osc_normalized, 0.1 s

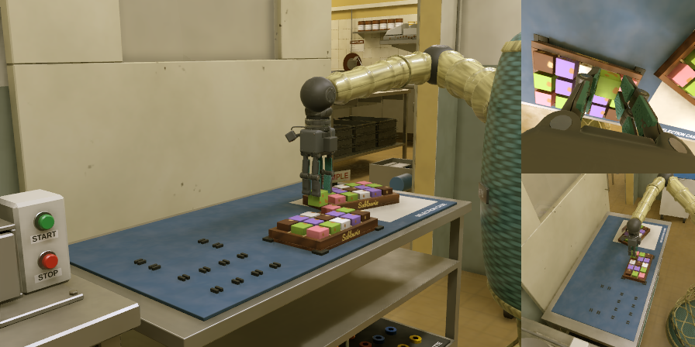R 510 -383 113, 1 0 -100, -55 -83 0, 36. Camera 444 1023 427, 14 -97 -19, -99 -14 -2

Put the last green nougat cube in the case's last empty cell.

[-0.009, 0.001, -0.010, 0.000, 0.000, 0.000, 0.36]
